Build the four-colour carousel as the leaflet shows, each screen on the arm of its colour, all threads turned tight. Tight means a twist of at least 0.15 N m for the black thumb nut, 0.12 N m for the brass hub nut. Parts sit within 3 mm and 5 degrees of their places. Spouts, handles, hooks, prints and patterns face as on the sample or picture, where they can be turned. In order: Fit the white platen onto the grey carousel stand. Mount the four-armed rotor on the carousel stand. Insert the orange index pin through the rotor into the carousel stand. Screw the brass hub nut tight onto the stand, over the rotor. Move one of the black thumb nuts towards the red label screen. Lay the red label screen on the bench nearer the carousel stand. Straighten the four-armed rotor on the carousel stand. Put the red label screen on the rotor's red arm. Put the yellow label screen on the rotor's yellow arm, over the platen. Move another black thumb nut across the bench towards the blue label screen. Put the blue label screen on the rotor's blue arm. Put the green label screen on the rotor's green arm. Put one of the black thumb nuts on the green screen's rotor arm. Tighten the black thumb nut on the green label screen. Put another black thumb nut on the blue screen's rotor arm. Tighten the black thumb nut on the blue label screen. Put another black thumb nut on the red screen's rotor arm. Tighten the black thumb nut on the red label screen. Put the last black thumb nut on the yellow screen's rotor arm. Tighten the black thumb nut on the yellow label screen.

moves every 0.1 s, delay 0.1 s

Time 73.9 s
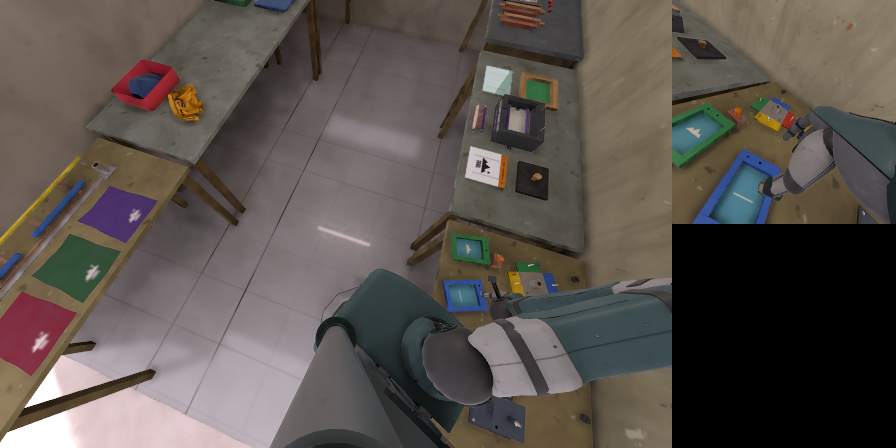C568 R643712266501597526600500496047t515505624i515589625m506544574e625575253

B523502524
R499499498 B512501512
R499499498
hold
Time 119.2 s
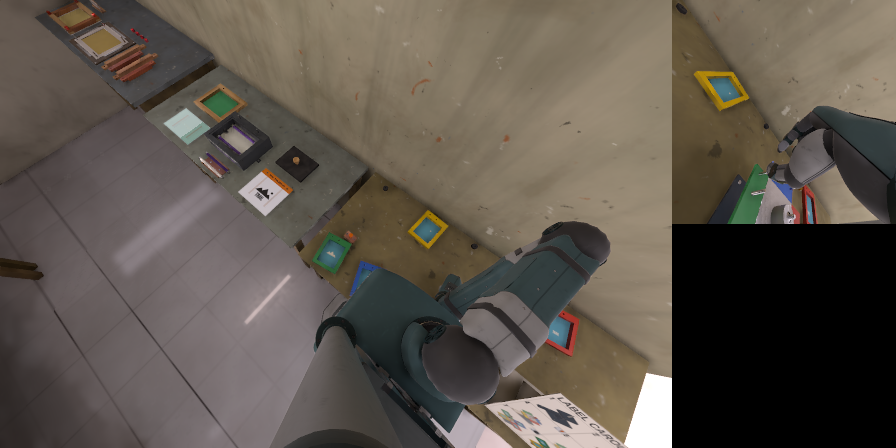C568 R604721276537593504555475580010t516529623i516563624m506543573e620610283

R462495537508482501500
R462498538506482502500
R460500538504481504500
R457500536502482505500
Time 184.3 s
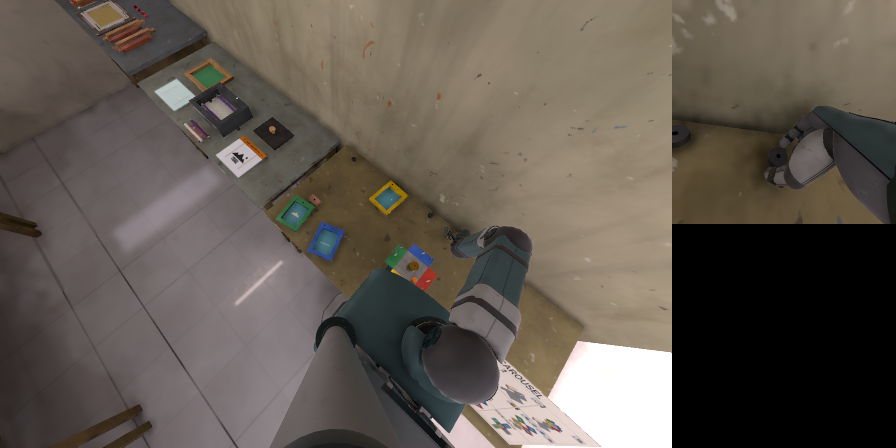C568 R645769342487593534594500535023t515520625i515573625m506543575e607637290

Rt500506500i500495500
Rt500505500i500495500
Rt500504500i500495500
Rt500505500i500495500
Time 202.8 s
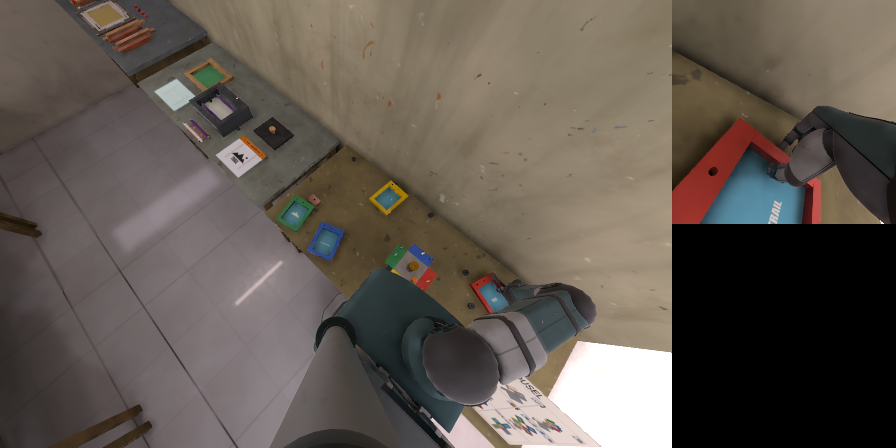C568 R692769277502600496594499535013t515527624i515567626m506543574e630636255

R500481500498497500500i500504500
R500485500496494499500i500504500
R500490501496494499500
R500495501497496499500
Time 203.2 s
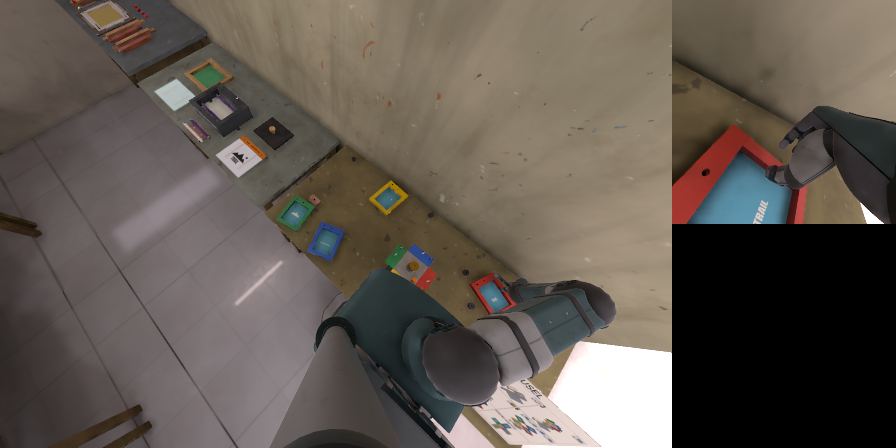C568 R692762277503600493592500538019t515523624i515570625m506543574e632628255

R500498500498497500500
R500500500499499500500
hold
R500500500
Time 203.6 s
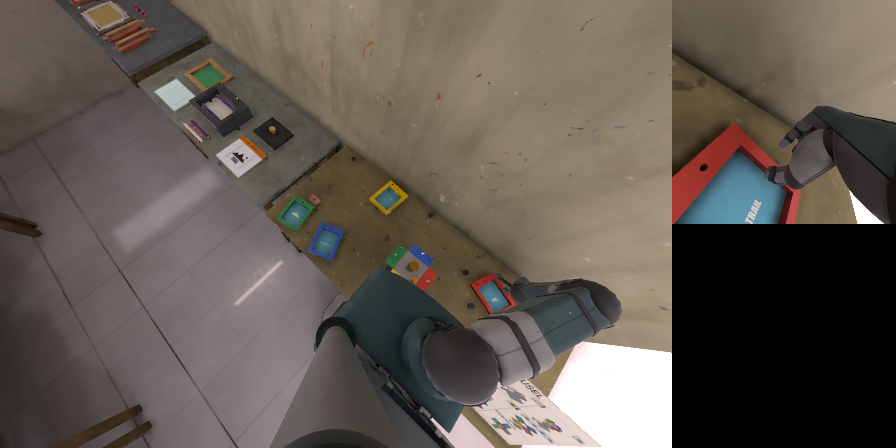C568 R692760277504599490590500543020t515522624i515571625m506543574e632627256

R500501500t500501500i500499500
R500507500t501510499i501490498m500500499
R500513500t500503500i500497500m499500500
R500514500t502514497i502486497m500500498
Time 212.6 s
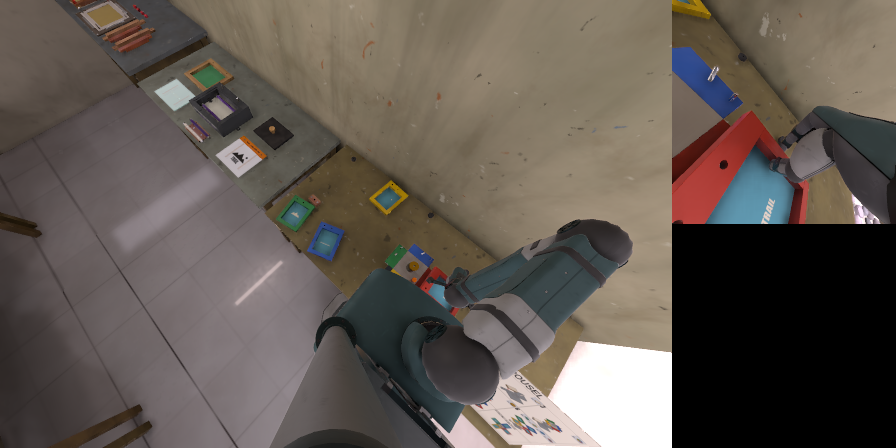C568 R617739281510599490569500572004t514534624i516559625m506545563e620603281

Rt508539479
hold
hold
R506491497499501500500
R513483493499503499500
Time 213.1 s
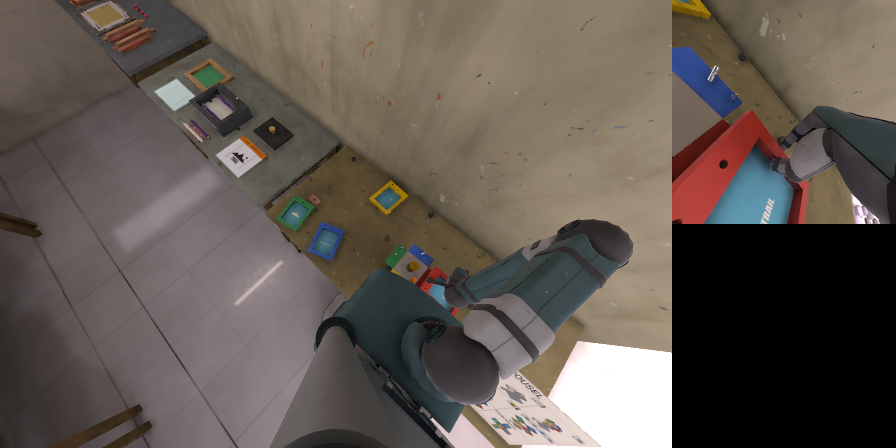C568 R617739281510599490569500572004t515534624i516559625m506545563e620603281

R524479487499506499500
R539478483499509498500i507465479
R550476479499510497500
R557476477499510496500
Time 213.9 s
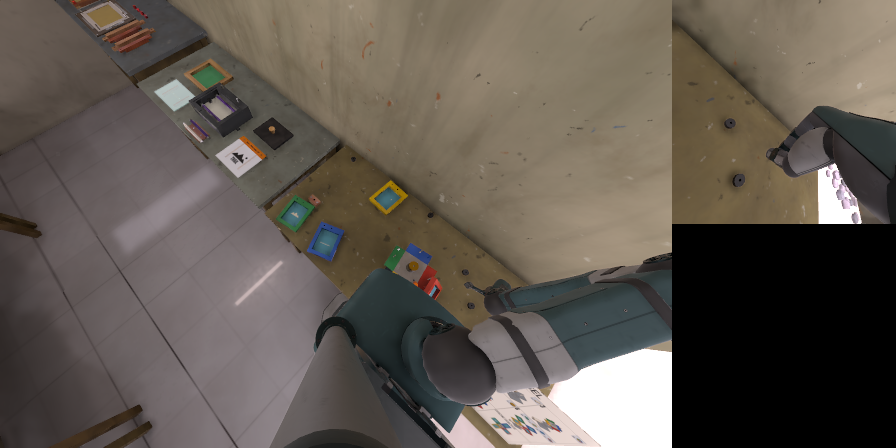C568 R647723266511598484583499556000t527543621i518544620m506545563e628583258

Ri498507505
Rt491502501i500501502
R499500501t498508497i501492497m500500499
R500500500t502525489i505475488m500500497
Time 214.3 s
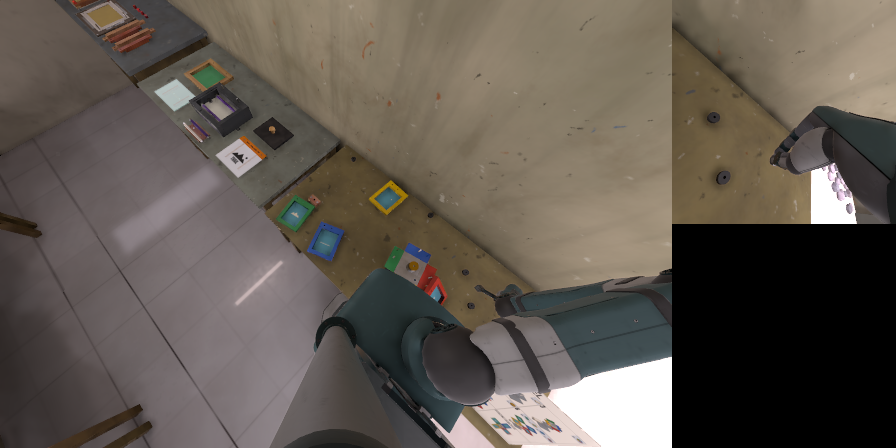C568 R652722263512598483585499553000t516541625i516554626m506544574e628582255

Rt501520492i503482492
Rt500510497i502492497m500500497
Rt500506498i501495498m500500497
Rt499503498i499496498m500500497
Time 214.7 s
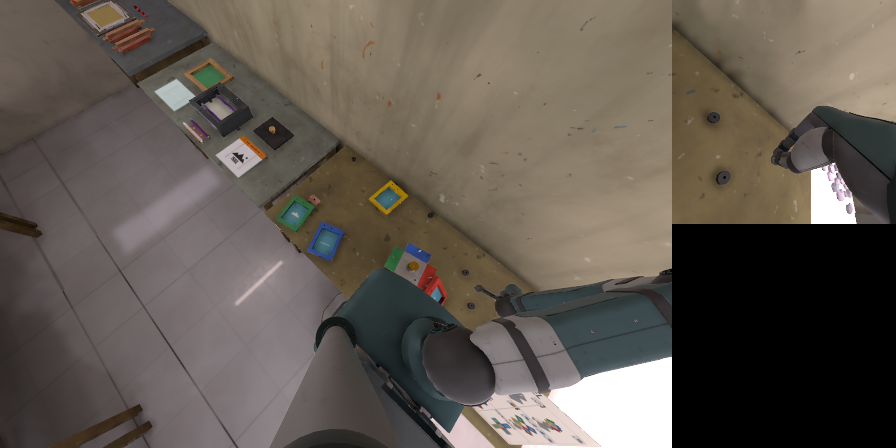C568 R652723263512598483584499553000t516543624i518552626m506544571e628582255

Ri500496499m500500497
hold
Ri501496499m500500499
hold
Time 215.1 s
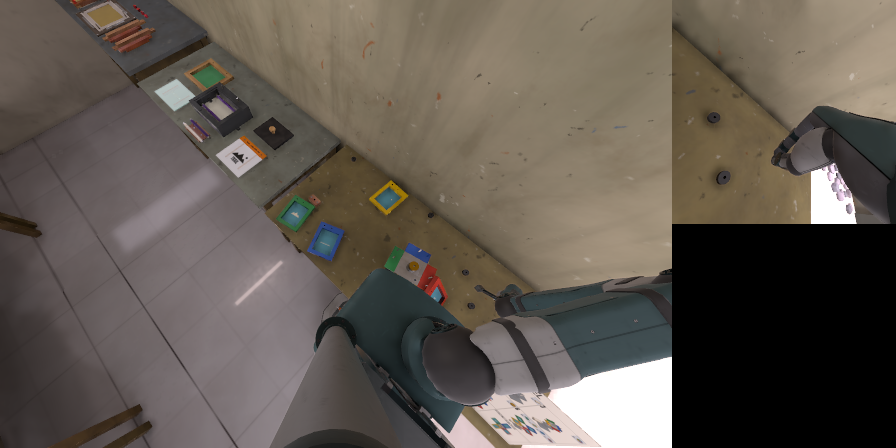C568 R652722263512598483584499554000t515542624i517553626m506544567e628582255

Rt500504499m500500501
hold
Rt500504498i500498499
Rt500503499i500500499m500500501
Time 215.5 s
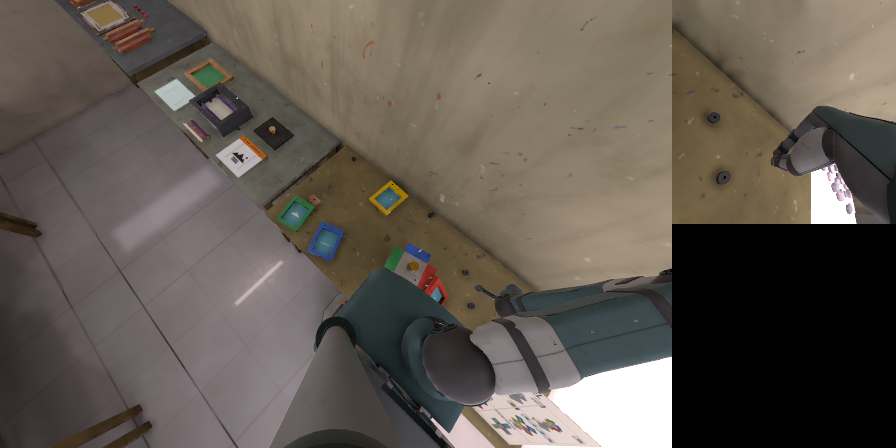C568 R652722263512598483584499554000t515540624i518551625m506544567e628582255

Rm500500502
Rt500503499i500501500m500500502
Rm500500502
Rm500500502
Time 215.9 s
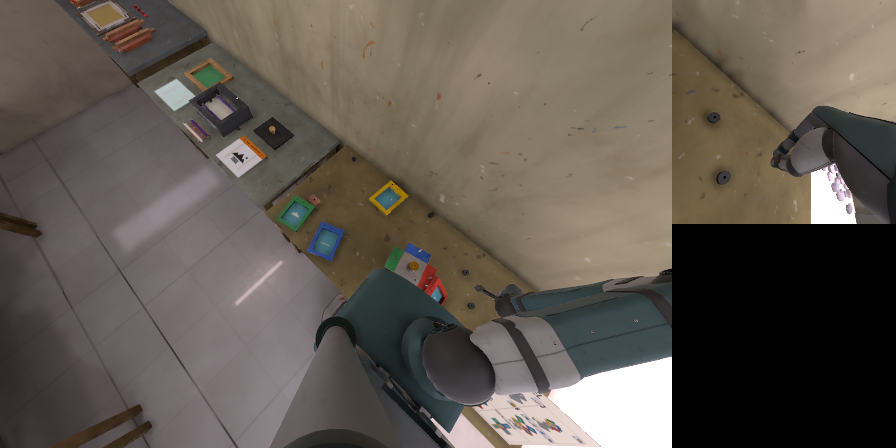C568 R652722263512598483584499554000t515539624i518550625m506544569e628582255

hold
hold
hold
hold
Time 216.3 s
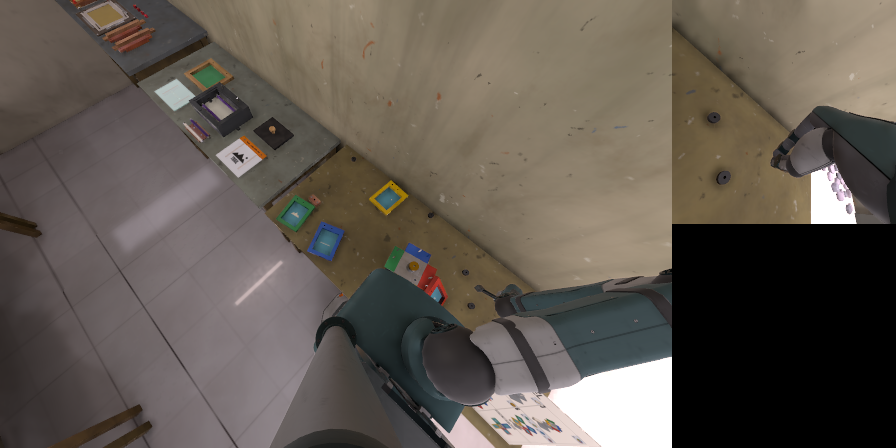C568 R652722263512598483584499554000t515539624i518550625m506544571e628582255

hold
hold
hold
hold
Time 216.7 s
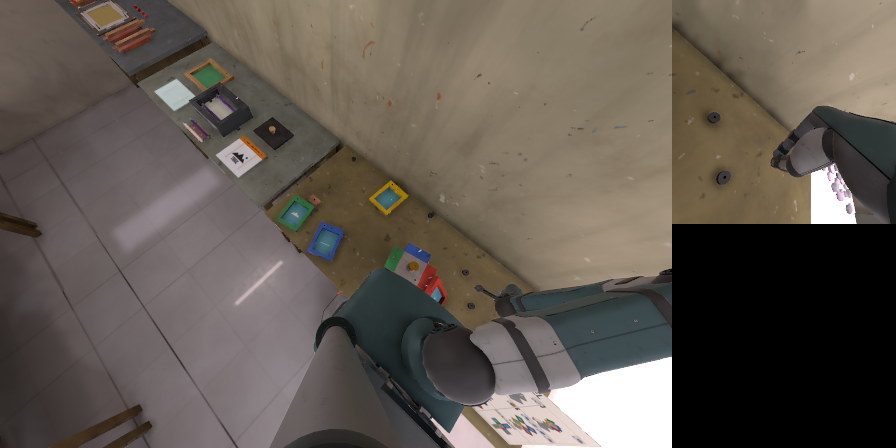C568 R652722263512598483584499554000t515539624i518550625m506544571e628582255

Ri500502500
hold
hold
hold
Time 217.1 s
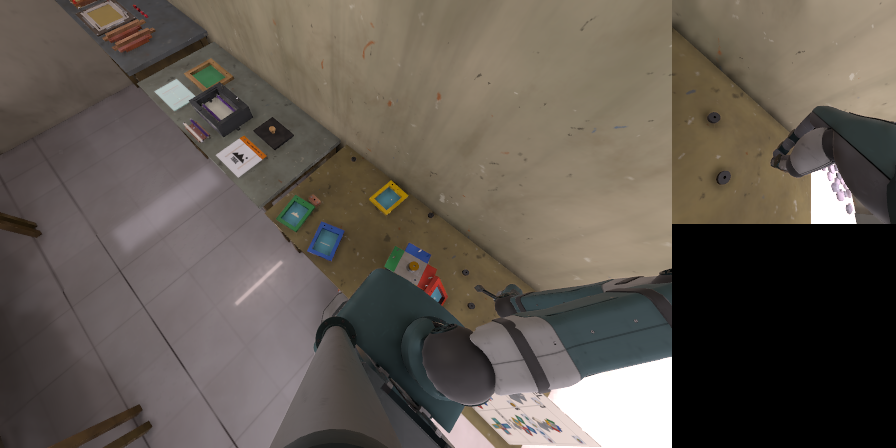C568 R652722263512598483584499554000t515539624i518550625m506544571e628582255

hold
Rt500503498
hold
hold
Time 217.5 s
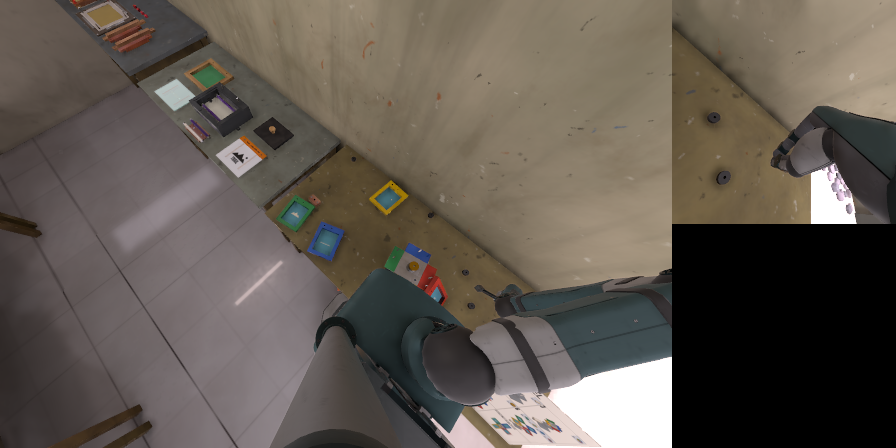C568 R652722263512598483584499554000t515539624i518550625m506544571e628582255

Rt500504499i500501500m500500499
R499500501t500504499m500500498
R493504502500499500500t500498500i500506501m500500499
R485510505500498500500t500488500i499517502m500500502
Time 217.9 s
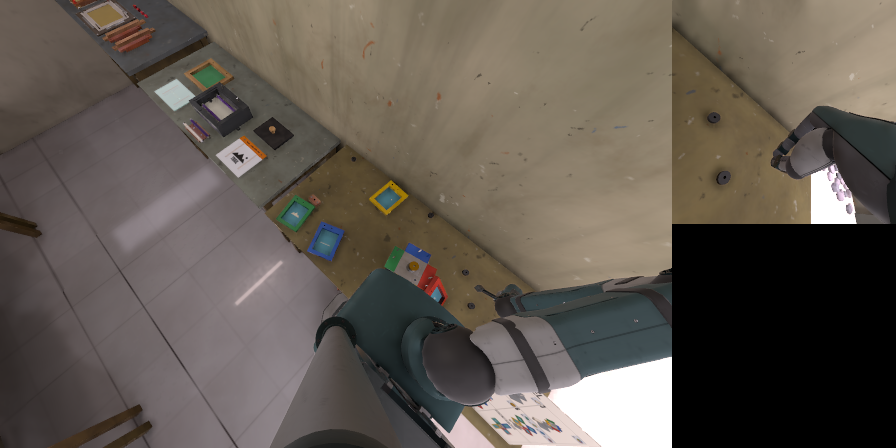C568 R652722263512598483584499554000t515539624i518550625m506544570e628582255

R477516508500496500500t500481500i498525502m500500504
R470520510500495500500t500484500i498521500m500500504
R465523512500493501500t500491500
R462526513500492501500t500498500i499503498
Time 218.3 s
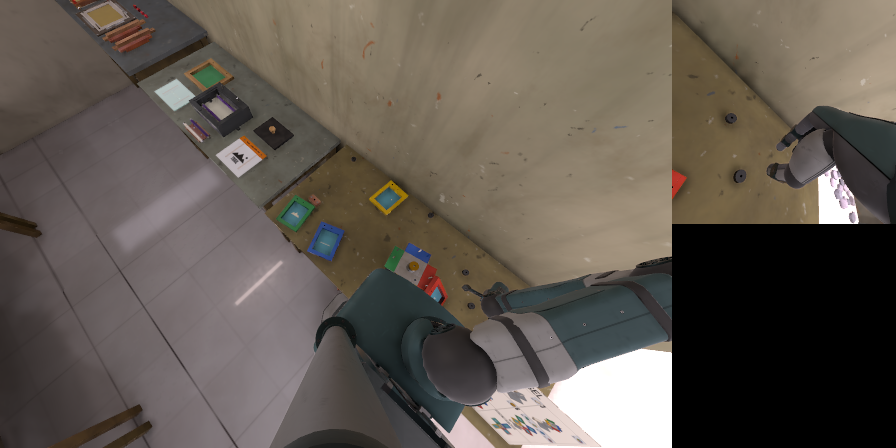C568 R643729266513598484581499558018t515523624i516569628m506544573e629589260

R461526514500492500500
R462525513500491500500t500501500
R467522512500492500500i499499500
R472518510500493501500i500499500
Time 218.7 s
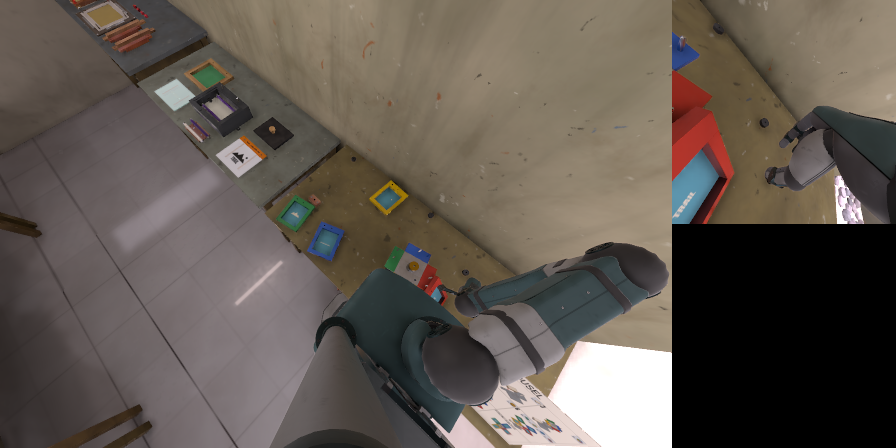C568 R627740271514598485574500568022t515521624i516572626m506544574e627604270

R479513508500495501500t500501501
R487509505500496500500i500499500
R493505503
hold
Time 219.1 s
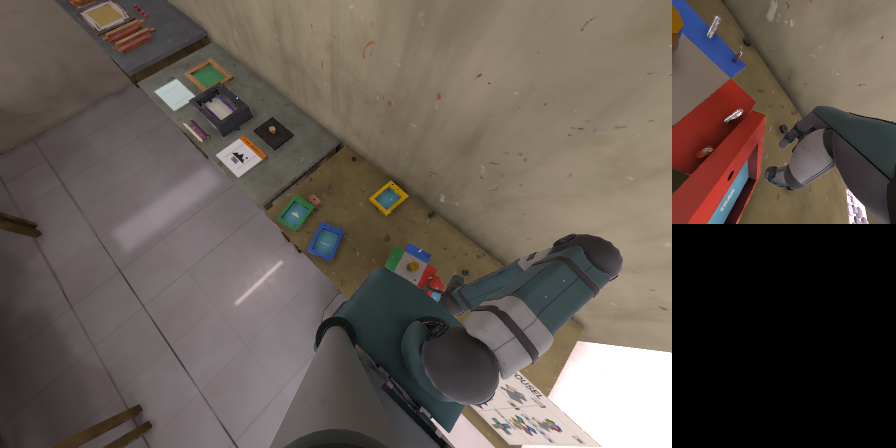C568 R618746274515598486568500574021t515522624i515572626m506544574e624612277

hold
hold
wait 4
R496507502500499500500t500504499i500496499
R493515504500498500500t501510498i501490498m500500498
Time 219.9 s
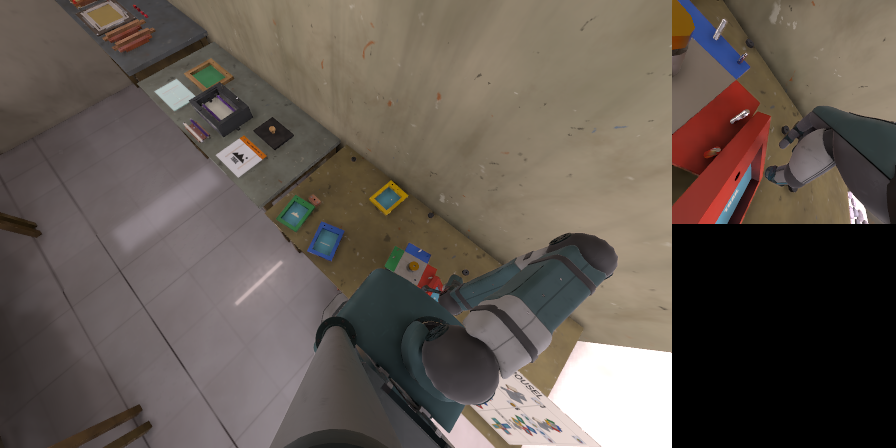C568 R617746275515598486567500574020t515522625i515571626m506544574e623613277

R493516504500498500500t500505499i500495499m499500500
R494513504500498500500t501509498i501491498m500500498
Rt500496501i499505501m500500501
R498502501i499505501
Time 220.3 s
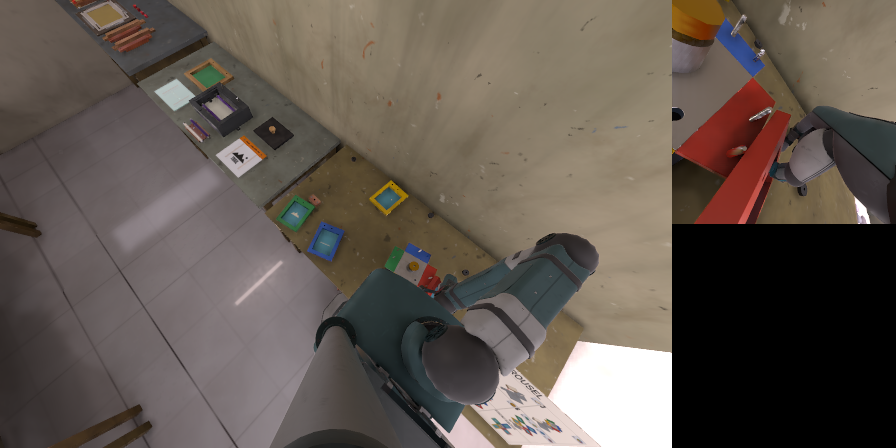C568 R614752276515598487565500576009t515529623i516564624m506544573e621619280

hold
R500500500t500503501i500497501
Rt500505500i500496500
Rt500506500i500495500
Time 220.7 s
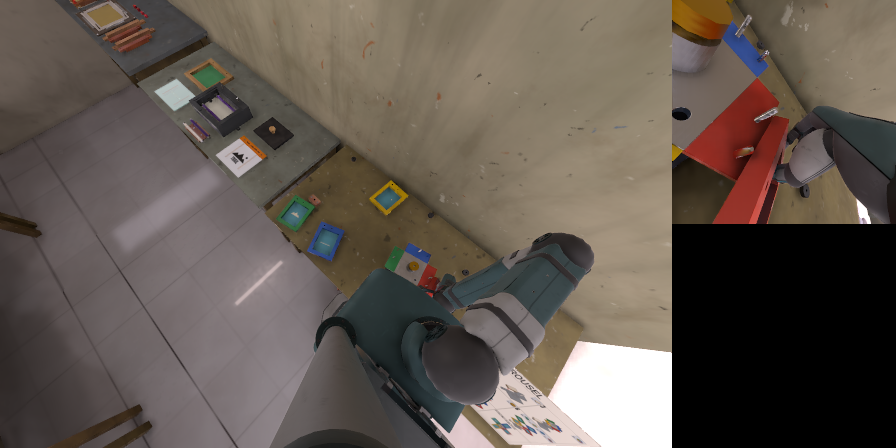C568 R614753276515598487565500576015t515526624i515568626m506544574e621620280

Rt500506500i500494500
hold
Rt500502500
Rt501511496i502488496m500500499
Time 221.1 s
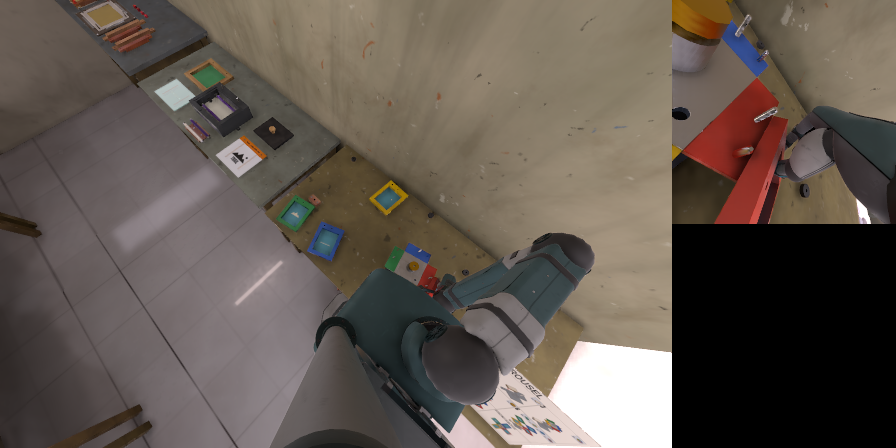C568 R614753276515598487565500576006t515532625i515562626m506544574e621620280

Rt502522491i504478490m500500497
Rt504531486i506470485
Ri506472486m500500497
Ri506472487m500500497
Rm500500497
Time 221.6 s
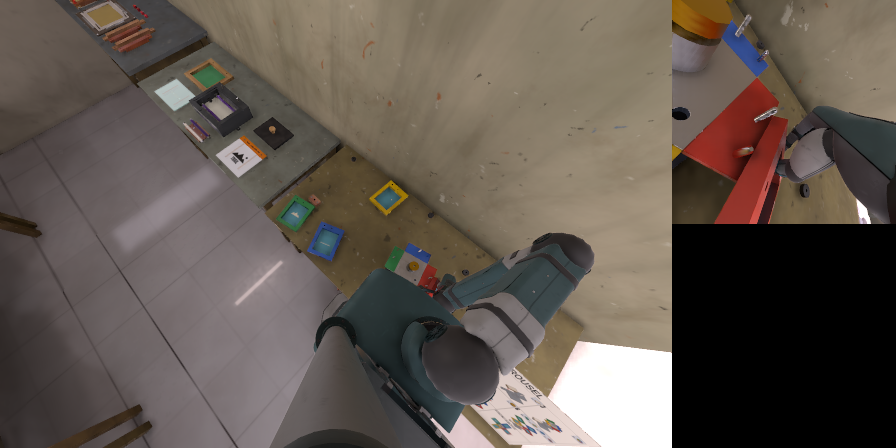C568 R614753276515598487565500576004t515533624i516560625m506544571e621620280

Rm500500497
hold
Ri506471486m500500497
R501497499
R502492498500501500500
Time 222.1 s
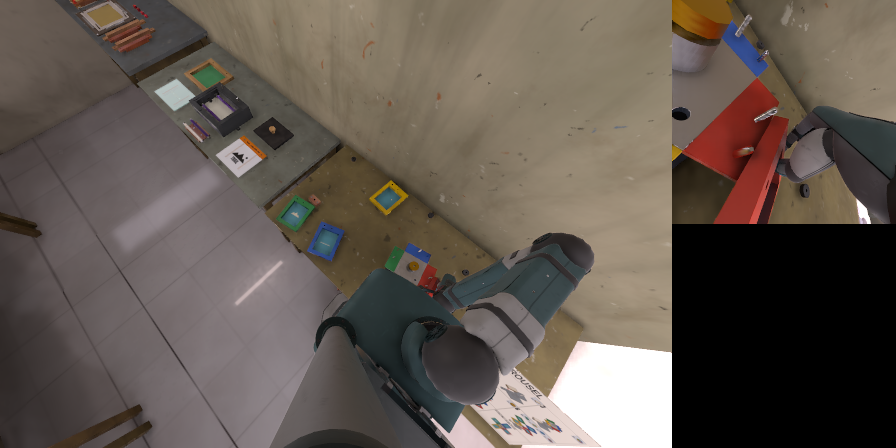C568 R614753276515598487565500576004t515534624i516560625m507544567e621620280

R503490498m500500497
R503491498500501500500
R502493498500501500500
hold
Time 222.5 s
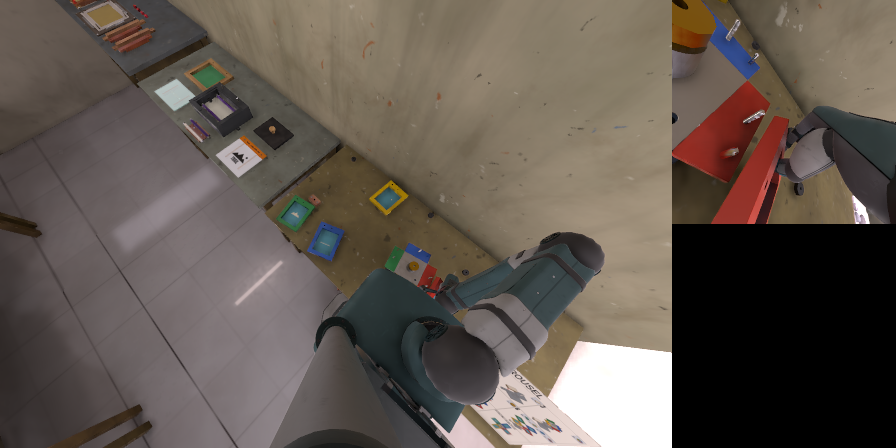C568 R615749276515598487566500575004t515534624i516560625m507544564e622617279

hold
hold
R510497501501503501500
R520495502502507502500
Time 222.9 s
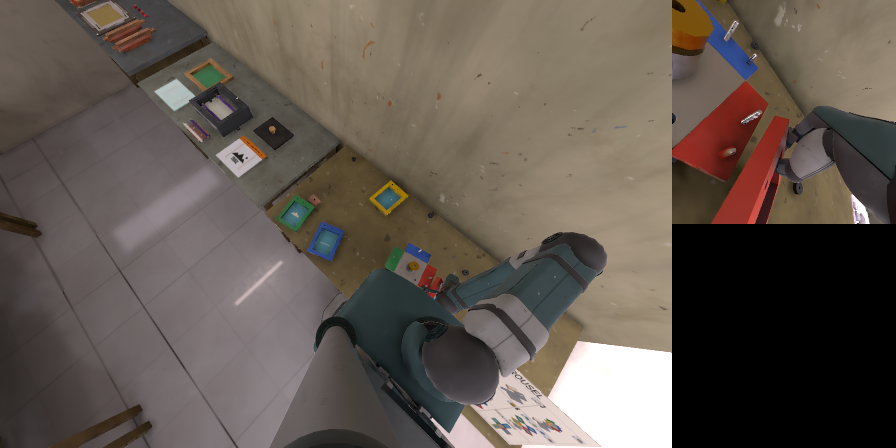C568 R615748275515598487566500575004t515534624i516560625m507544563e622616279

R527494502502509502500
R530494501502509502500
R532495502502509502500
R532497502502509502500
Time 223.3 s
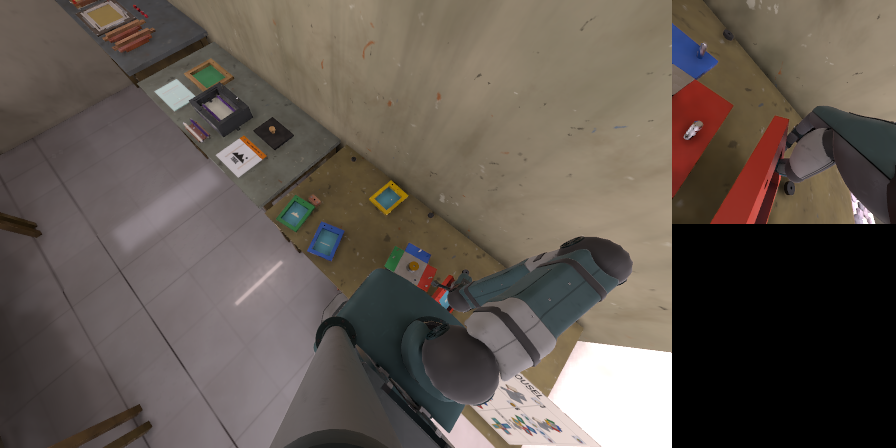C568 R627746277510599489575500566004t516534624i516560625m507544563e625610274

R532500501502509502500
R531502501503509502500
R528503501502508502500
R523505502502506502500
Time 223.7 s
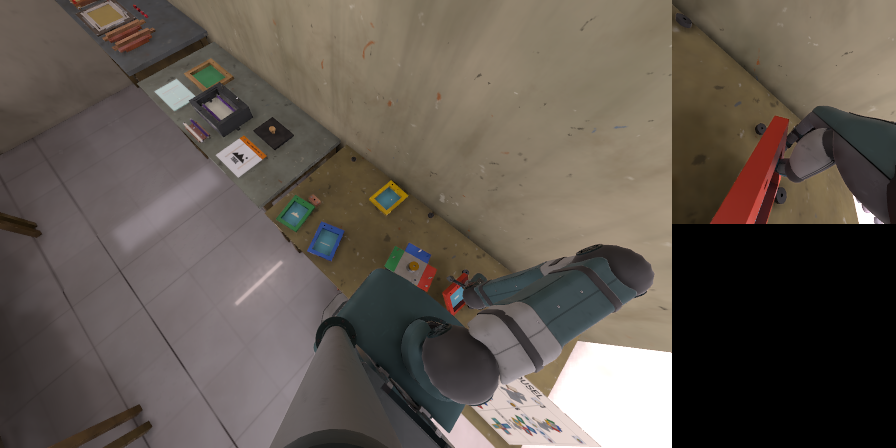C568 R640747278506600492583500555004t516534624i516560625m507544563e628607269

R513508502
R503511503501501500500
R496511506501500500500
R493510508502500501500
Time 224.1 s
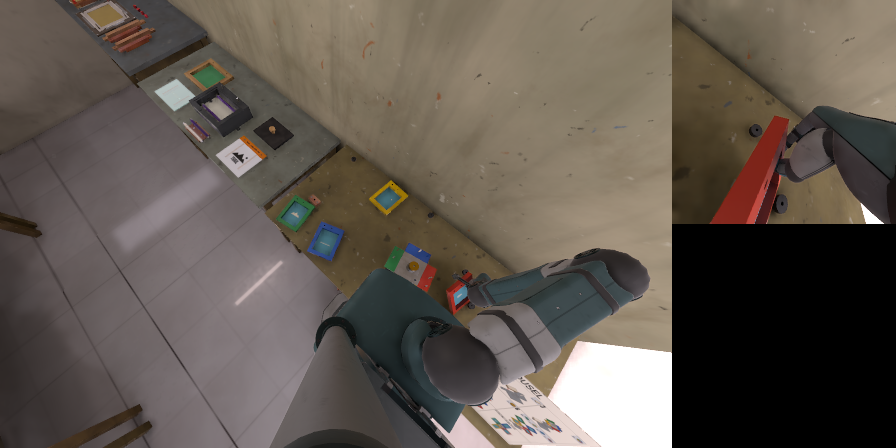C568 R644751279504600494586500552004t515534624i516560625m507544563e628609268

R493510509502500501500
R493510509502500501500
R494511509502500501500
R494512509502500501500
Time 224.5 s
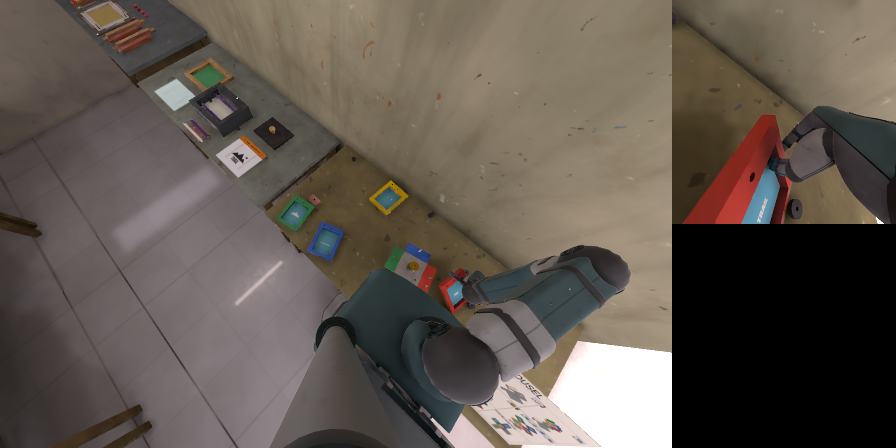C568 R642755283502600496586500552003t515534624i516560625m507544563e627614271

R494513508502500501500
R494513508
R495514507501500501500
R496514506501500501500
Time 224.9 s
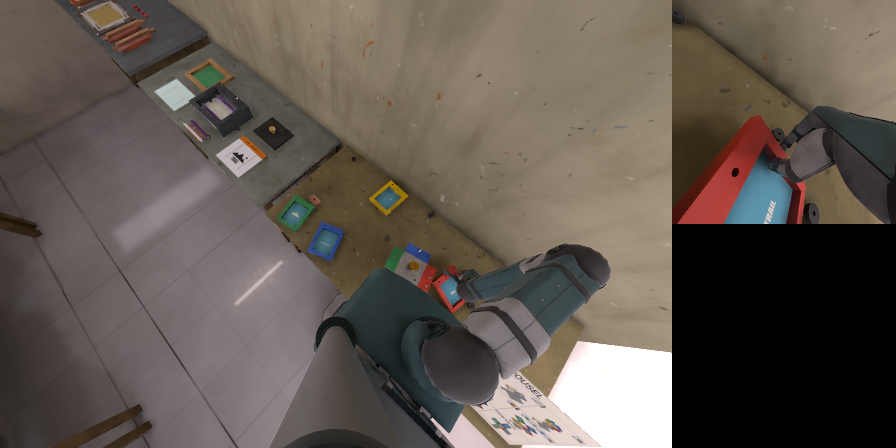C568 R640760286501600498585500552003t515534624i516560625m507544563e625619273

R497514506501500501500
R496515505
R497514504501500500500
R498512503t503523491i504478491m500501499
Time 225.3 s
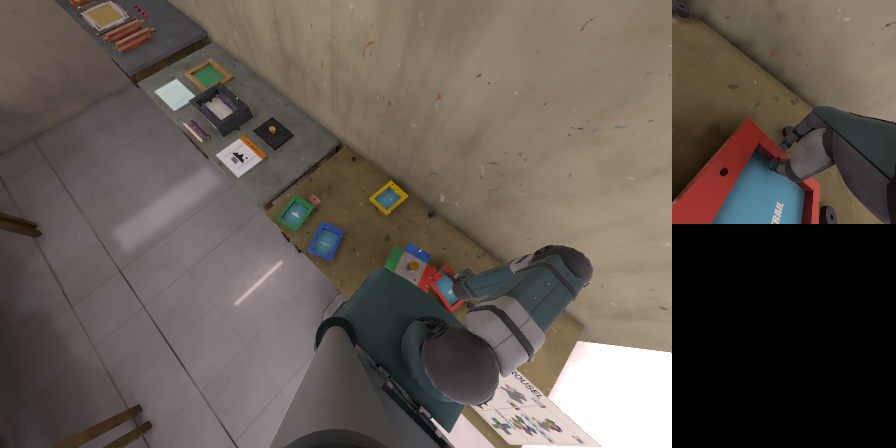C568 R638767288500600499585500552003t515534624i516560625m507544563e624625274

R499507502t501508498i501492498m500501500
Rt500499500i500501500m500499500
Rt500497500i500503500m500499501
Rt500495500i500505500
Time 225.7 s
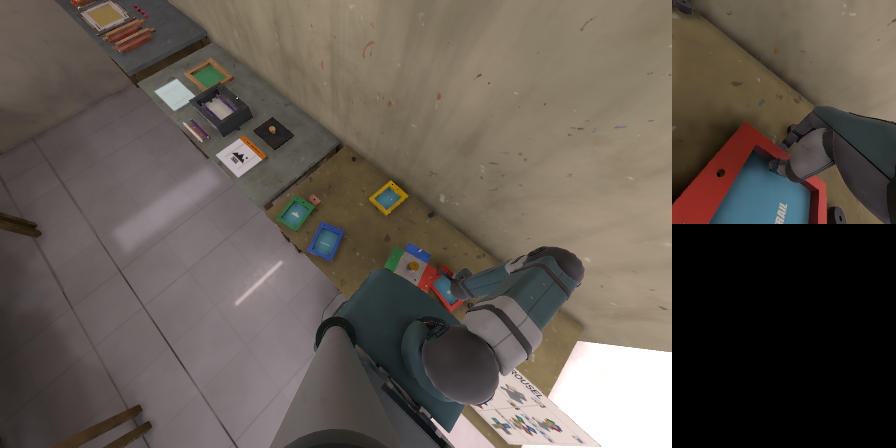C568 R638769288500600500585500552006t514532624i515562626m507544563e623629275

Rt501491500i500509500m500501504
Rt501491500i500507500m500500504
Rt501492500i500504500m500499508
Rt501494500m499499507
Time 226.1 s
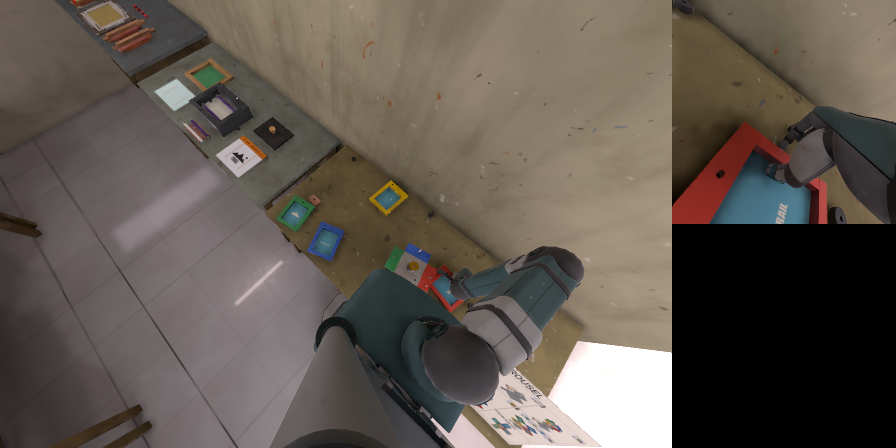C568 R638769288500600500585500552018t515524624i515570625m507544567e623629275

Rt500497500
Ri500499500
Rm500501502
Rt500501500
hold
Rt500503501
R500498500
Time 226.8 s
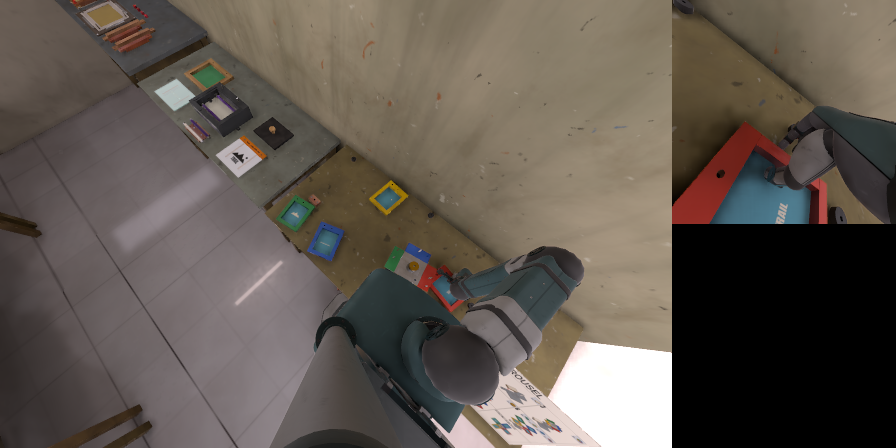C568 R638769288500600500585500552021t516521624i516569625m506544574e623629275

R500490500t499503500
R499480500t499506500i499495500
R496468500t500505499i500496499
R492458501500499500500t501514497i501487497m500500498
